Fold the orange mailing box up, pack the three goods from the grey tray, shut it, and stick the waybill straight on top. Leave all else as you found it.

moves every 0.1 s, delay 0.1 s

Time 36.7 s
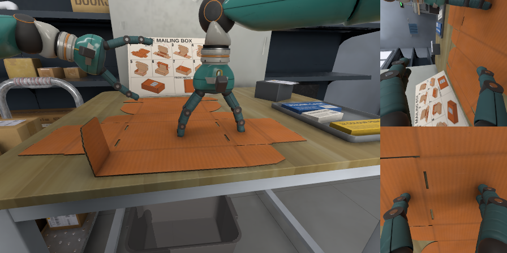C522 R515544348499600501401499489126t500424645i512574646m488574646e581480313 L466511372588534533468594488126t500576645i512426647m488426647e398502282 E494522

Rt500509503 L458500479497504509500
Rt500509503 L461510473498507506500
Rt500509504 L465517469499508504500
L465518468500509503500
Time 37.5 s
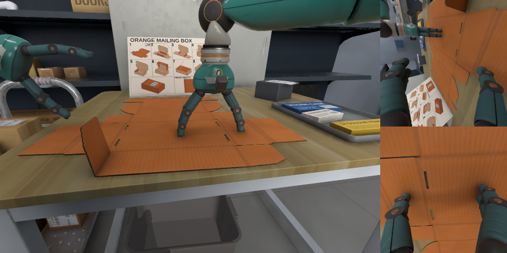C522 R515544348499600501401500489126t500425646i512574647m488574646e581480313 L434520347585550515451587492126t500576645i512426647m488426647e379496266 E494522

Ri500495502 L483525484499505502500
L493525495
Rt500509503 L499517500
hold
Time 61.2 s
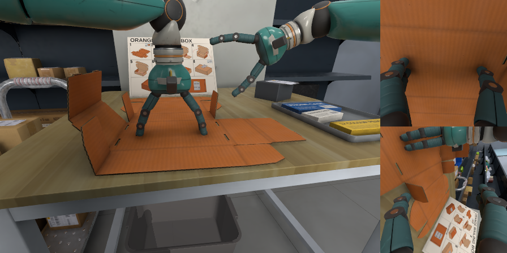C522 R532512372412546507454411504126t500425645i512574647m488574647e608493297 L490544345499600501401499490126t500576645i512425646m488426646e430481302 E494522

R540519477500491497500 Li500508503
R540519477499491497500 Lt500482505
R538520478499492497500e516498486
R533522481500493498500e512500489
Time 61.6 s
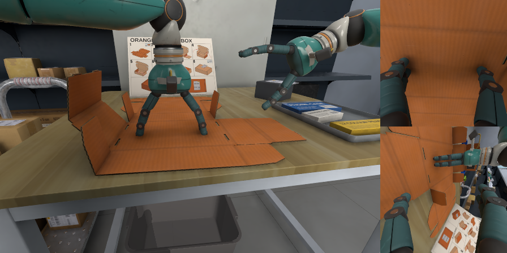C522 R547518362413550498450413498126t500425645i512574647m488574647e614493292 L490544345499600501401499490126t500576645i512425646m488426646e430481302 E494522

R521525488500495499500e505504493
R508525496
R500517501
R500508502 Li500509504m500505502
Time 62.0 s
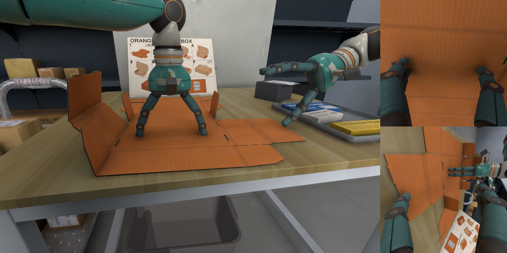C522 R556528356414551492449414494126t500426646i512574647m488574647e617495288 L490545345499600501401499490126t500576645i512425646m488426646e430482302 E494522

Rt500496499
R498506501499500500500t500495498
Rt500493498 Lt500482506i500509503
Rt500492497
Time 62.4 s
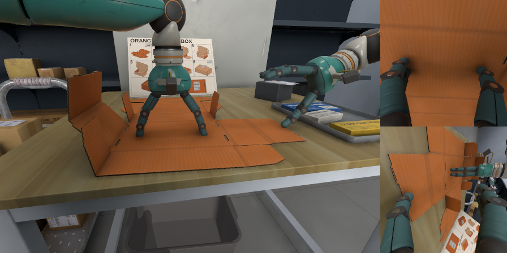C522 R557529356415552492448415494126t500430647i512574647m488574647e617495288 L490545345499600501401499490126t500576645i512425647m488426646e430482302 E494522

R499505502 Lt500481506
R505504503t500491496 Li500509503
R511502503t500490495
Rt500489495
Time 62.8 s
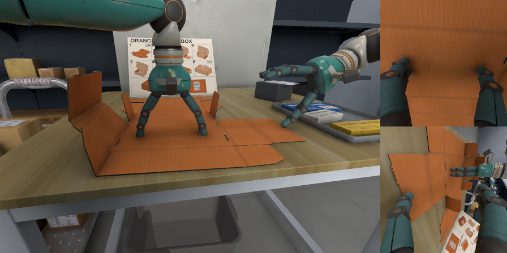C522 R558529356415552491448414494126t500429648i512574647m488574647e617495288 L490545345499600501401499490126t500576645i512425647m488426647e430482302 E494522

R502502502 Li500510503
R493502502t500496498
R487502501
R487503500
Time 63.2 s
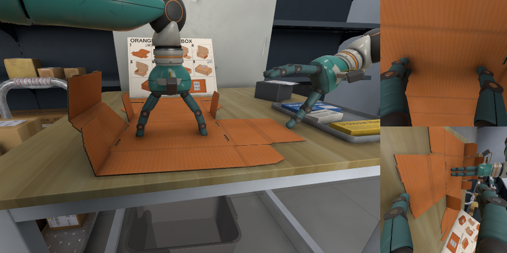C522 R559528356415552491449414495126t500422644i512574647m488574647e617495288 L490545345499600501401499490126t500576645i512426646m488426647e430482302 E494522

R491503501t500499500
R493504501t500502501
R494504501t500504502
R495504501t500505502
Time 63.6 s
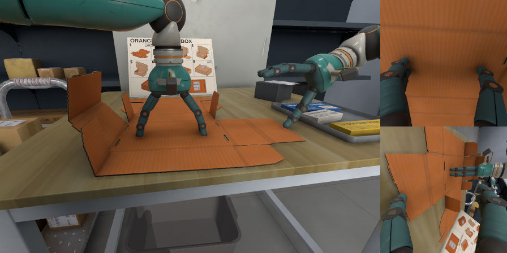C522 R556528356416553492447415494126t500419643i512574647m488574647e617495288 L490545345499600501401499490126t500576645i512426646m488426647e430482302 E494522

R495503501t500506503 Lm500504502
R495502501t500507503 Li500510504
R495501501t500508504
R495500501t500509504
R495498501t500511505
R496495501t500512505
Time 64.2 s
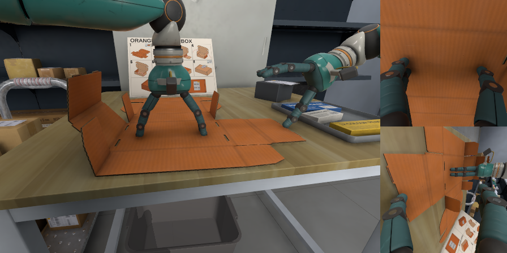C522 R555528356416554492447416495126t500419643i512574647m488574647e617495288 L490545345499600501401499490126t500576645i512426647m488426647e430482302 E494522

R496492501t500513506 Li500511503m500504501
R494488501t500514506
R490485500t500515506
R485482500t500515505
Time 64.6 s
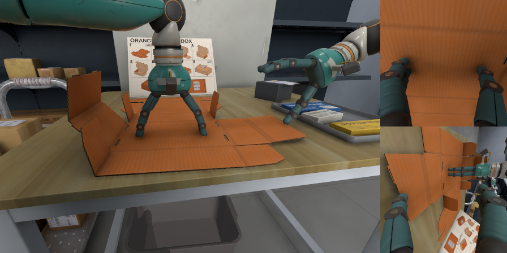C522 R556524356416553492447416494126t500420644i512574647m488574647e618493288 L490545345499600501401499490126t500576645i512426646m488426647e430482302 E494522

R480482499t500516506 Li500511504
R475484499t500518506
R471487498499499504500t500520507e496499505
R468493498t500522507e495502505
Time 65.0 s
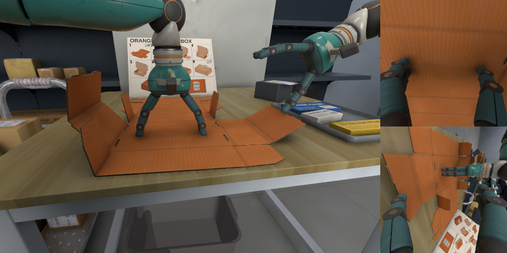C522 R550516356417556492445417494126t500418642i512574647m488574647e618489290 L490545345499600501401499490126t500576645i512426646m488426647e430482302 E494522

R466500498t500524508
R467506498498499508500t500521506
R472509498498499510500
R481505499498500511500t500494499 Li500511504
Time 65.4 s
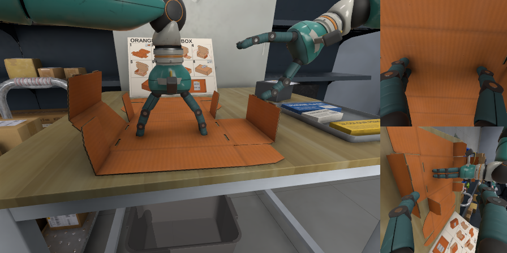C522 R540513355416554491446416494113t500444650i512574647m488574647e616489291 L491544345499600501401499490126t500576645i512426646m488426647e430481302 E494522

R487501499499500511500t500490498 Lt500481506
R496484498499501505500t500487497
R504470494500501499500t500486497 Lm500503501
R506474482501500496500t500488497e518479489
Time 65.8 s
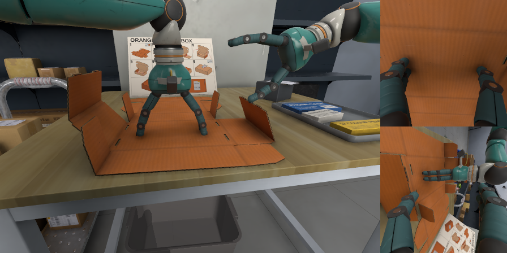C522 R535511353411545490456410495120t500437649i512574647m488574647e615493291 L490544345499600500401499490126t500576645i512426646m488426646e430481302 E494522

R503492468500500496500e524485478
R501506459499500497500e527491470
R500512457500500498500t500499499e525490470 Lm500503502
R499521464500499498500e519496474
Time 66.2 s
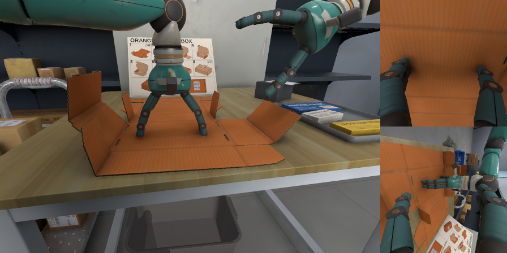C522 R537505341414550491451413495126t500425646i512574647m488574647e625487283 L490545345499600500401499490126t500576645i512426646m488426646e430481302 E494522

R497530474e511504481
R496539486
R496543495
R497539499
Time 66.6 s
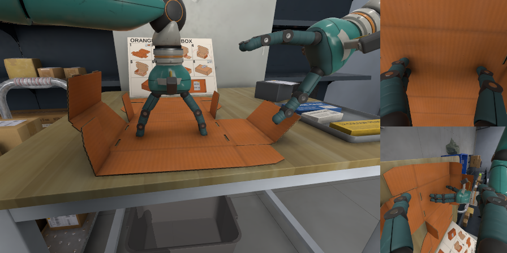C522 R536517328415551491449414494126t500425645i512574647m488574647e630488274 L490545345499600501401499490126t500575645i512426646m488426647e430482302 E494522

R499530501
R500518502
Lt500482506i500512504m500503501
Rt500495499
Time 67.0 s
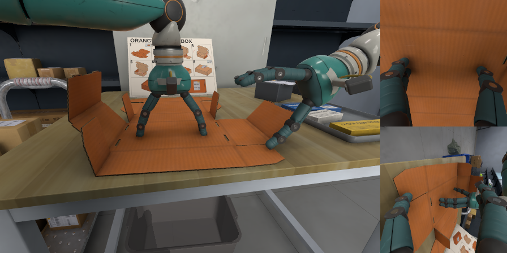C522 R535528328415551491449414494126t500429647i512574647m488574647e629495273 L490545345499600501401499490126t500575645i512426647m488426647e430482302 E494522

Rt500493498
Rt500492497
Rt500491496
R500505501t500490496
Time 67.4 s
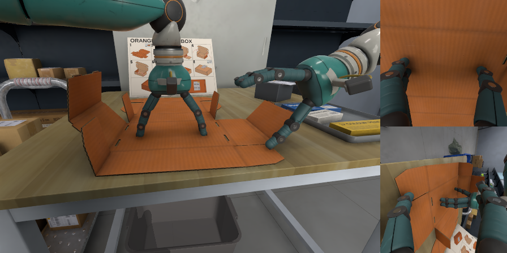C522 R535529328415552491448415494126t500430648i512574647m488574647e629494273 L490545345499600501401499490126t500575646i512426647m488426647e430482302 E494522

R507503501t500490496
R514502502t500489495 Lm500503500
R511501502t500488494
R503502501t500488494 Lt500483505
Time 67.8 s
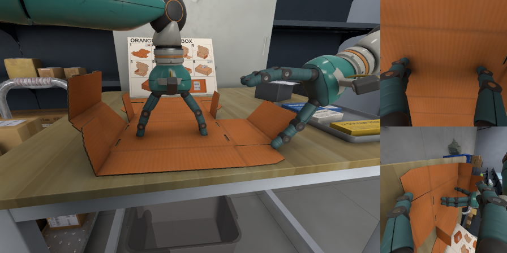C522 R539528328415551491449414494126t500425645i512574647m488574647e630494272 L490545345499600501401499490126t500575646i512426647m488426646e430482302 E494522

R493502501t500494497e499498503
R487502500
R487503500t500498499 Lm500502501
R491503500t500499500
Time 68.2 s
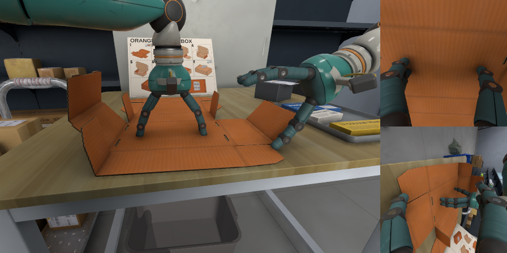C522 R535528327415553491448415494126t500419643i512574647m488574647e629493273 L490545345499600501401499490126t500576645i512426647m488427646e430482302 E494522

R494504500t500502502
R495504500499500502500t500504503
Rt500506503 Lm500501501
R496503500t500506503
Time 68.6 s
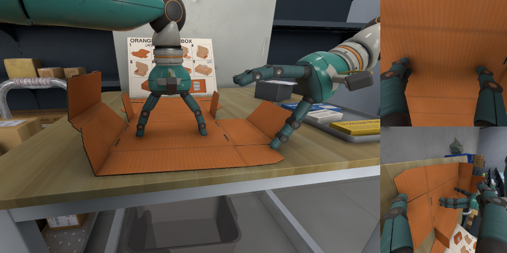C522 R535528327416554492446416494126t500419643i512574647m488574647e629492274 L490545345499600501401499490126t500576645i512426647m488427646e430482302 E494522

R496502500t500507503
R495501500t500508503 Lm500501501
R495500500t500509503 Lt500483505
R496498500t500511504 Li500511504
R496495500t500512505
R496492500t500514505
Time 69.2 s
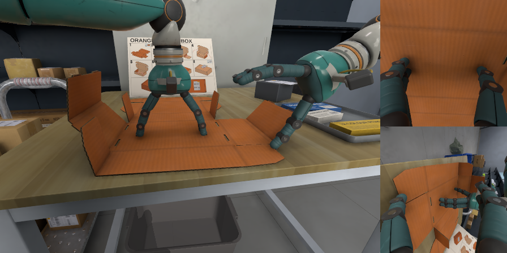C522 R535527327416554492447416494126t500419643i512574647m488574647e629492274 L490545345499600501401499490126t500576645i512426647m488426647e430482302 E494522

R493488500t500515506 Lt500484506
R490484500t500516506
R485481499t500517507 Li500511504
R481481499t500519507
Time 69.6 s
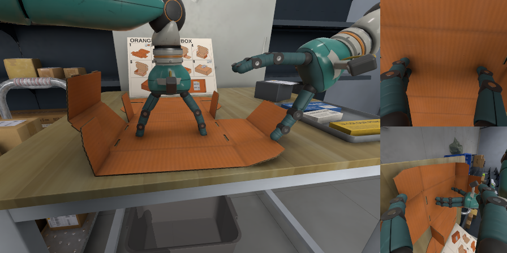C522 R533522327416554492446416494126t500419642i512574647m488574647e629490274 L490545345499600501401500490126t500576646i512427647m488427647e430482302 E494522

R477484498t500520507
R474488498t500522508
R470493497t500523508 Lt500484505m500499500
R467498497t500523508e489512512 Li500510503
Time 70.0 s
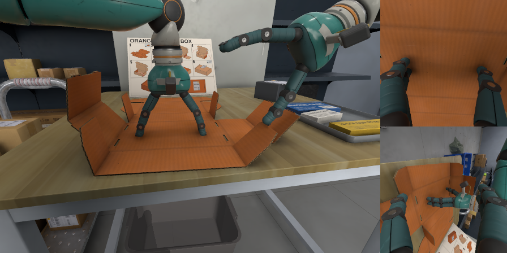C522 R527513327418556492444417494126t500421644i512574647m488574647e627487278 L490545345500600501400500490126t500576646i512427647m488427647e429482302 E494522

R467505497498499509500t500520506e489519509 Lm500499499
R472507498498499511500t500503501e490522505 Li500509503
R480505498498500511500t500493499e492522501
R484505499499500511500t500489498e493523498
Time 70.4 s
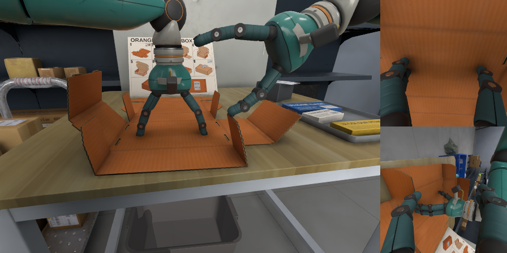C522 R516513325414550491451413495113t500444651i512574647m488574647e623490283 L490544345499600501400499490126t500575646i512426647m488426646e430481302 E494522

R487508500499500512500t500487496e494526495
R489511501498500512500t500485495 Lt500485505
R492515501498500511500t500484494
R494518501499500510500t500483494
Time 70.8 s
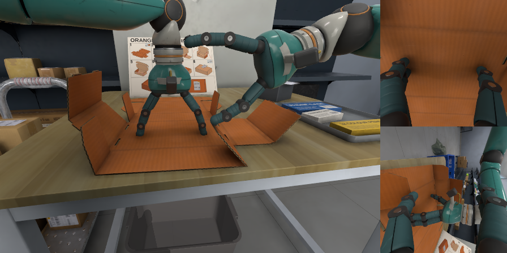C522 R510516324407534490466406496121t500436649i512574647m488574647e620500282 L490544345499600501400499490126t500575646i512426647m488426646e430481302 E494522

R495518501499500509500t500487495 Lt500486504
R497515502499500507500
R503497502500500501500
R510478503500500495500
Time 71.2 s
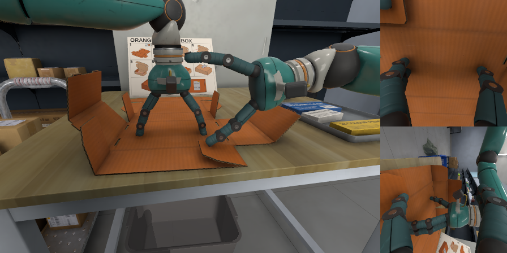C522 R509521324403524490476403498126t500420643i512574647m488574647e617511278 L490544345499600501400499490126t500576645i512426647m488426646e430481302 E494522

R519471504501500492500t500500499e517464505
R526476505501500491500t500502501
R535481510501500489500t500505502
R540485514501500488500 Lt500485505
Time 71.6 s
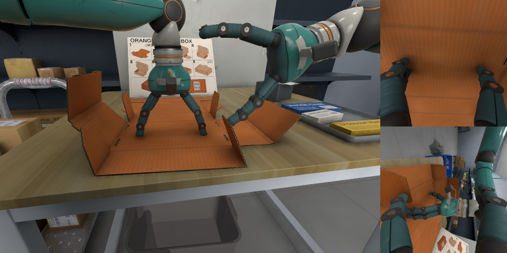C522 R520510326408537490463407496126t500421644i512574647m488574647e625496278 L490545345500600501400500490126t500576645i512426647m488426646e430482302 E494522

R528491512500500492500t500504502
Rt500502501
Lm500500501
R500502501500500500500
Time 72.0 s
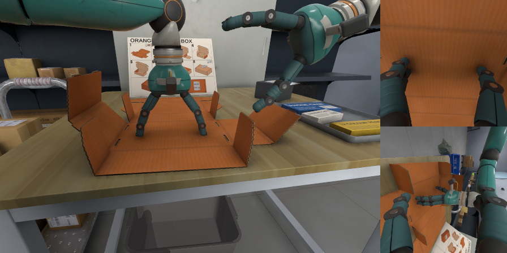C522 R527508329411544491456410496126t500425645i512574647m488574647e627491278 L490545345499600501400500490126t500576645i512426647m488426646e430482302 E494522

Li500509503
R500501502
R500502502497501500500
R501507501485506501500e503496498
